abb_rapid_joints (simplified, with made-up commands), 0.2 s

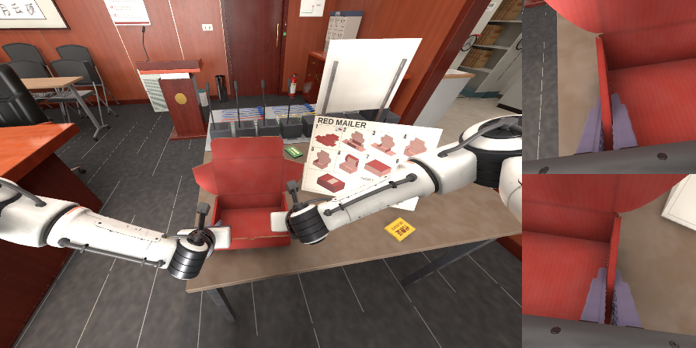R joints 94 27 -125 119 37 -68 113, 484 -115 36, 58 -1 -81, -1 -100 0, 9. L joints 83 30 -124 120 17 -75 116, 487 120 20, 71 -1 -71, -1 -100 1, 9. Torso joints 373. Base. Head -4 42. Camera 153 -6 548, 74 -5 -67, -7 -100 0
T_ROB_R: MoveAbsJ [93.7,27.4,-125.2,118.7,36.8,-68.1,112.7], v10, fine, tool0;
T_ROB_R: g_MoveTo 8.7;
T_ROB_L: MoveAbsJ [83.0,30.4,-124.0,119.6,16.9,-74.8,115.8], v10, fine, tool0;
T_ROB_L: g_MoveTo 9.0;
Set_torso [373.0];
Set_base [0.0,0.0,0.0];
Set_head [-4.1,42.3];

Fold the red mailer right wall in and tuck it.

T_ROB_R: MoveAbsJ [93.8,27.5,-125.2,118.7,36.7,-67.8,112.6], v10, fine, tool0;
T_ROB_R: g_MoveTo 0.0;
T_ROB_L: MoveAbsJ [82.9,30.6,-124.3,119.3,17.0,-74.3,115.5], v20, fine, tool0;
T_ROB_L: g_MoveTo 0.0;
